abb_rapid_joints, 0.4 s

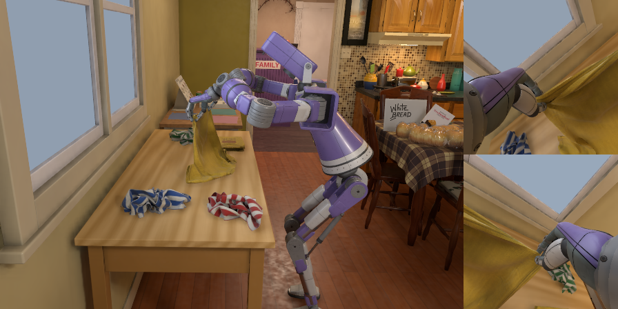R joints 124 41 -78 114 49 -91 75, 575 -110 1077, 23 -3 -97, 97 -10 23, 1, tips 16 42 122, 21 58 125, 4 58 125, -13 53 121. L joints 122 51 -76 111 57 -75 56, 592 158 1080, 22 -2 -97, -97 9 -23, 1, tips 15 -40 123, 20 -56 125, 4 -56 125, -12 -51 122. Torso joints 392. Base. Camera 272 1832 1450, 8 -95 -30, -100 -10 2
T_ROB_R: MoveAbsJ [123.5,40.5,-78.2,114.5,49.3,-91.0,75.1], vmax, fine, tool0;
T_ROB_R: g_MoveTo 0.8;
T_ROB_R: Set_thumb [16.4,41.9,122.3];
T_ROB_R: Set_index [21.1,57.8,125.3];
T_ROB_R: Set_middle [4.0,57.6,124.9];
T_ROB_R: Set_ring [-12.8,52.5,121.5];
T_ROB_L: MoveAbsJ [121.7,51.1,-75.6,111.4,56.5,-75.3,56.0], vmax, fine, tool0;
T_ROB_L: g_MoveTo 1.2;
T_ROB_L: Set_thumb [15.1,-39.7,122.8];
T_ROB_L: Set_index [20.2,-55.5,124.9];
T_ROB_L: Set_middle [4.4,-56.1,124.8];
T_ROB_L: Set_ring [-12.5,-51.4,121.9];
Set_torso [391.8];
Set_base [0.0,0.0,0.0];

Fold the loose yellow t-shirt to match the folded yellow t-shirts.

T_ROB_R: MoveAbsJ [129.4,43.2,-73.2,118.8,55.8,-95.0,72.9], vmax, fine, tool0;
T_ROB_R: g_MoveTo 0.0;
T_ROB_R: Set_thumb [17.1,52.1,118.5];
T_ROB_R: Set_index [20.9,49.1,122.1];
T_ROB_R: Set_middle [4.4,53.5,122.9];
T_ROB_R: Set_ring [-12.8,52.4,121.4];
T_ROB_L: MoveAbsJ [129.2,51.8,-72.7,118.1,60.6,-84.1,60.8], vmax, fine, tool0;
T_ROB_L: g_MoveTo 0.0;
T_ROB_L: Set_thumb [16.6,-52.0,118.2];
T_ROB_L: Set_index [20.1,-47.8,122.1];
T_ROB_L: Set_middle [4.2,-52.1,123.1];
T_ROB_L: Set_ring [-12.5,-51.8,121.9];
